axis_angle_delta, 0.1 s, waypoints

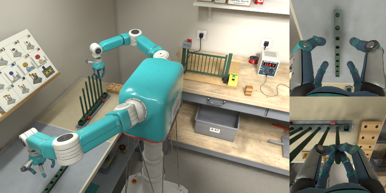R 492 -251 213, 1 0 -100, -71 -70 0, 6, tips 0 -9 122, 10 0 123, 0 10 123, -9 0 123. L 395 506 149, -1 0 -100, 69 72 -1, 68, tips 0 41 123, 41 0 123, 0 -41 123, -41 0 123. Base. Camera -338 1038 1132, 29 -75 -59, -94 -35 -1

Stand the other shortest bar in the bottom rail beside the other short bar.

right position: -0.1 0.0 -0.5; rotation: -0.44 -0.04 -0.89 0.4; gripper: 0.0; thumb: 0.0 1.6 -1.0; index: -2.6 0.0 -1.9; middle: 0.0 -2.4 -1.7; ring: 2.5 0.0 -1.8
left position: 0.0 -0.1 0.1; rotation: -0.01 0.23 -0.97 0.6; gripper: 6.8; thumb: 0.0 0.0 -0.1; index: 0.0 0.0 0.0; middle: 0.0 0.0 0.0; ring: 0.0 0.0 0.0
base: 0.1 0.0 0.1
